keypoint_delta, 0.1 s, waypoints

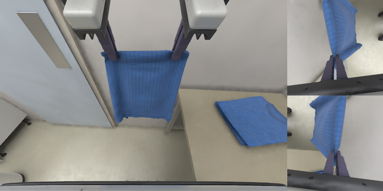R 100 167 309, 0 92 38, 0 -38 92, 8. L -95 167 308, 0 93 38, 0 38 -93, 7. Base. Head 0 50. Camera 1370, 0 76 65, 100 0 0

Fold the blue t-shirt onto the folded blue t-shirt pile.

R500502504499498503499501495 L498501505501498502502502494 B536500500 E499500
